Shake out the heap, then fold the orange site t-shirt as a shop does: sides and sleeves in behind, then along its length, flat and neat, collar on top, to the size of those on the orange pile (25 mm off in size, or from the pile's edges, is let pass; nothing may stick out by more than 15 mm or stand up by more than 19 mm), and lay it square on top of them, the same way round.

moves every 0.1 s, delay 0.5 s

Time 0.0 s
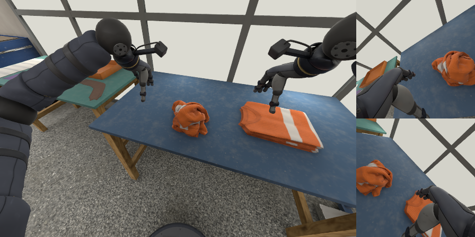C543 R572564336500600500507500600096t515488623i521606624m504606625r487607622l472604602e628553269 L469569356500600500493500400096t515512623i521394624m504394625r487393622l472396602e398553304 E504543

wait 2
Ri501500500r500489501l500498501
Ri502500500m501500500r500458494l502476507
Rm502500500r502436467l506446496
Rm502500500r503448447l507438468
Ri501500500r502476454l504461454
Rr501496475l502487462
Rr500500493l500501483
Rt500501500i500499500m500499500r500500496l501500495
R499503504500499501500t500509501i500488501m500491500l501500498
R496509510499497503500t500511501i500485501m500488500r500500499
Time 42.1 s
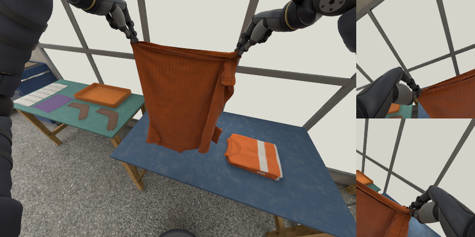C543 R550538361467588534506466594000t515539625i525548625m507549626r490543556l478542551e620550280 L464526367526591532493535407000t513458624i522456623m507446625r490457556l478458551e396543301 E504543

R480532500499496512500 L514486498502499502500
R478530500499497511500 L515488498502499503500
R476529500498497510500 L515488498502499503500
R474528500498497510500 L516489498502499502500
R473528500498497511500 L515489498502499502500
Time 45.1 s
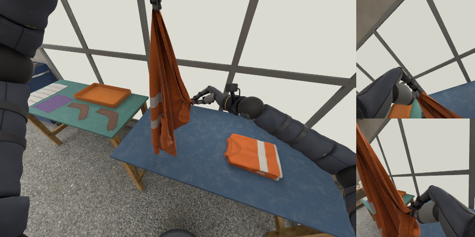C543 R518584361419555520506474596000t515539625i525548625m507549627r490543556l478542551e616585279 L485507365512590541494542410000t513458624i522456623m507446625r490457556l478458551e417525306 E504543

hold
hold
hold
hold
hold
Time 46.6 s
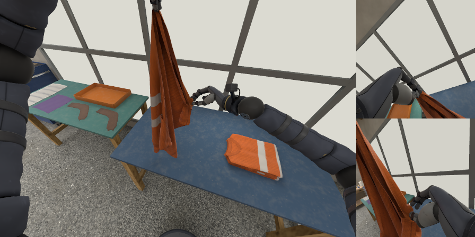C543 R518584361419555520506474596034t515522625i525572626m507570626r490541563l478540556e616585279 L485507365512590541494542410000t513458624i522456623m507446625r490457556l478458551e417525306 E504543

hold
hold
Rl501499501
hold
hold
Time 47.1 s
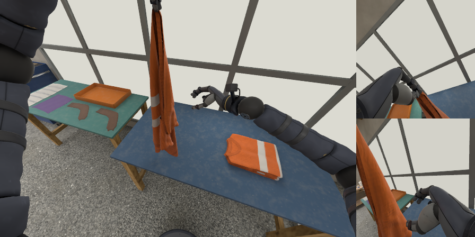C543 R518584361419555520506474596050t515514624i524579625m506579625r490540566l478540559e616585279 L485507365512590541494542410000t513458624i522456623m507446625r490457556l478458551e417525306 E504543

R504505498499500502500
R509510496498500503500
R514515493497499505500
R517519491496498507500
R517524491495498507500e514497482
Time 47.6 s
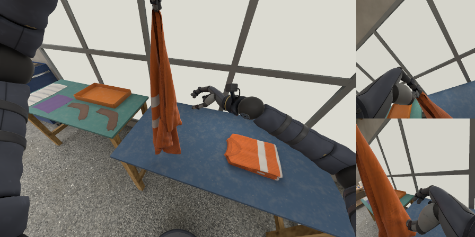C543 R518584361419555520506474596050t515514624i524579625m506579625r490540566l479539560e616585279 L485507365512590541494542410000t513458624i522456623m507446625r490457556l478458551e417525306 E504543

R514526492495498507500
R508527493496496507500
R503528494496495507500
R502523496497496506500
R502519497497497504500
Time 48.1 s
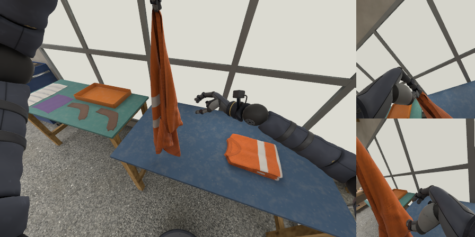C543 R524593357414548515507481598050t515514624i524579625m506579625r490540566l479539560e622586271 L485507365512590541494542410000t513458624i522456623m507446625r490457556l478458551e417525306 E504543

R501516497497498503500
R499516496498497504500 L500499499
R500515496498497504500
R501512497499498503500
hold
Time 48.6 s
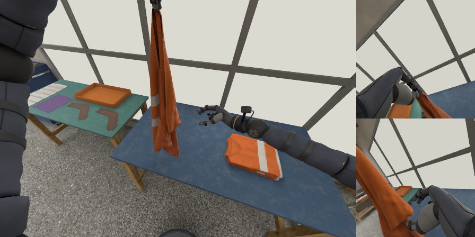C543 R527605354408539507502487599050t515514624i524579625m506579625r490540566l479539560e625582269 L485507365512590541494542410000t513458624i522456623m507446625r490457556l478458551e417525306 E504543

R499501499
hold
hold
hold
hold
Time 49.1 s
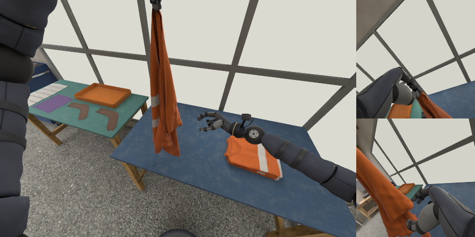C543 R527612353406534502499491600050t515514624i524579625m506579625r490540566l479539560e621595265 L485507365512590541494542410000t513458624i522456623m507446625r490457556l478458551e417525306 E504543

hold
hold
hold
hold
hold
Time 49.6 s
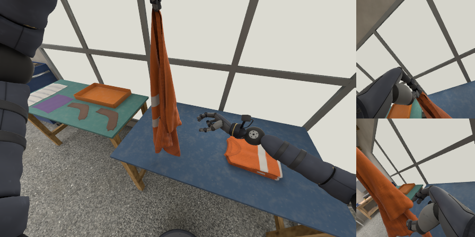C543 R527612353406534502499491600050t515514624i524579625m506579625r490540566l479539560e621595265 L485507365512590541494542410000t513458624i522456623m507446625r490457556l478458551e417525306 E504543

hold
hold
hold
hold
hold
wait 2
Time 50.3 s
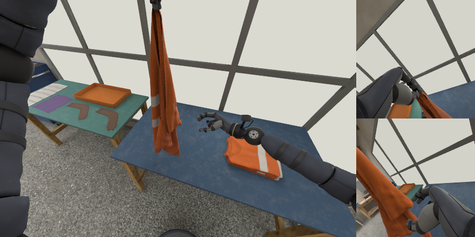C543 R527612353406534502499491600050t515514624i524579625m506579625r490540566l479539560e621595265 L485507365512590541494542410000t513458624i522456623m507446625r490457556l478458551e417525306 E504543

hold
Re502490505
Re505483507
Re504483507
R500500500e503487505
Re502489505
hold
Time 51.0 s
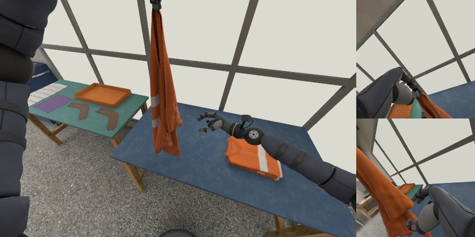C543 R527612353406534502498491600050t515514624i524579625m506579625r490540566l479539560e622593265 L485507365512590541494542410000t513458624i522456623m507446625r490457556l478458551e417525306 E504543

Re501491504
hold
Re501491504
R499501499499501500500
R496501497499504500500
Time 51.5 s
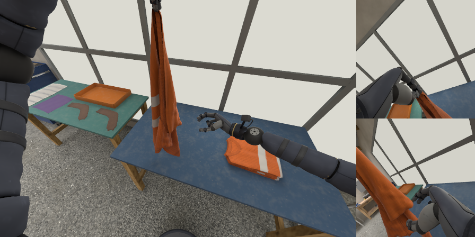C543 R527612353406534502499491600050t515514624i524579625m506579625r490540566l479539560e624586268 L485507365512590541494542410000t513458624i522456623m507446625r490457556l478458551e417525306 E504543

R493502493499508501500
R489502489500512501500
R487502488500515501500e499503500
R485503487499516502500e496502505
R485503488499516502500
